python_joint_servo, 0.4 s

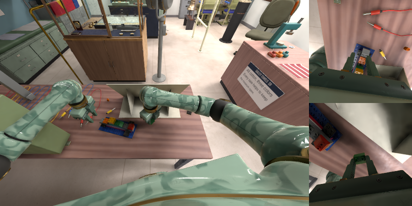R joints 54 21 -71 100 94 -121 76, 408 -65 88, 0 0 -100, 58 -82 0, 30. L joints 50 38 -50 94 100 -125 -24, 479 247 119, -1 1 -100, 94 -33 -1, 33. Torso joints 384. Base. Camera 124 -18 614, 60 -14 -79, -23 -97 0
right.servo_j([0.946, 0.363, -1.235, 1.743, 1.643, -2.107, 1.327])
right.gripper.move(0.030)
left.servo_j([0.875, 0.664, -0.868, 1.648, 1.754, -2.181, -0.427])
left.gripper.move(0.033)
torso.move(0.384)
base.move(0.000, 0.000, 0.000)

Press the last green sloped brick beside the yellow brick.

right.servo_j([1.040, 0.074, -1.251, 1.481, 1.675, -2.157, 1.188])
right.gripper.move(0.000)
left.servo_j([0.938, 0.575, -0.791, 1.256, 1.598, -2.049, -0.640])
